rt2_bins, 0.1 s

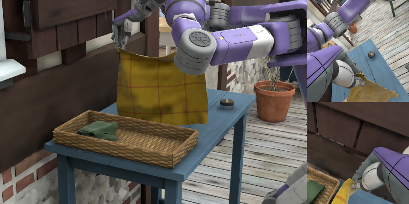R 633 138 1060, 0 29 -96, 100 0 0, 0, tips 14 39 125, 20 52 126, 3 50 126, -13 47 121. L 354 120 1090, 0 0 -100, -7 100 0, 0, tips 16 -39 126, 23 -51 126, 3 -50 125, -12 -47 122. Base. Camera -189 1675 1450, 39 -86 -32, -91 -41 1

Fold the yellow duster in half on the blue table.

0 128 124 117 128 128 128 255 128 128 128 128 128 128 128 128 128 128 128 128 128 124 117 128 128 128 255 128 128 128 128 128 128 128 128 128 128 128 128 128 128 128
